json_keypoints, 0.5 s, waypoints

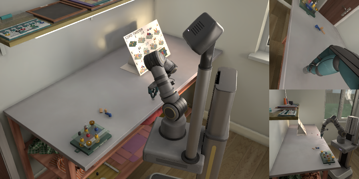R 238 -275 47, 0 0 -100, 86 51 0, 0, tips 13 35 105, 13 47 106, 5 37 57. Base. Camera -91 1171 1110, 25 -79 -57, -95 -30 0
{"arm": {"points": [237.9, -274.8, 166.7, 229.6, -280.1, 46.7, 246.8, -269.8, 46.7], "thumb": [12.6, 34.5, 104.9], "index": [13.4, 46.5, 106.1], "middle": [5.4, 36.6, 56.7]}, "base": [0.0, 0.0, 0.000]}

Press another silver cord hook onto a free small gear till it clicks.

{"arm": {"points": [323.9, -107.0, 197.4, 319.2, -116.5, 77.4, 327.1, -98.1, 77.3], "thumb": [12.9, 42.5, 103.0], "index": [14.5, 38.6, 103.6], "middle": [5.4, 36.6, 56.5]}, "base": [0.0, -0.1, 0.000]}
